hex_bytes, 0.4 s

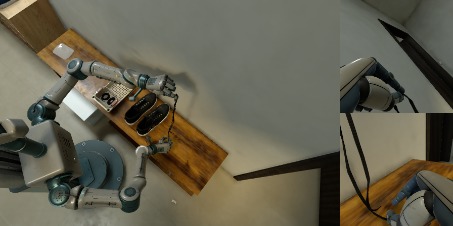R 38 1387 337, 26 67 70, 96 -8 -28, 0, tips 16 34 121, 16 60 122, 6 35 85, -8 31 77, -18 32 69. L 54 827 387, 86 40 -32, -38 91 15, 0, tips 14 -46 123, 23 -52 120, 6 -35 73, -8 -29 64, -17 -31 56. Camera 1849, 3 94 35, 100 -4 0

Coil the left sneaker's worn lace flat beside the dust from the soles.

8057979BB800800800FF780784D7E680E7BC7EA8087FB7F18017FF7F18047F87E4800800800800800800FFF800800800800800800800800800800800800800800800
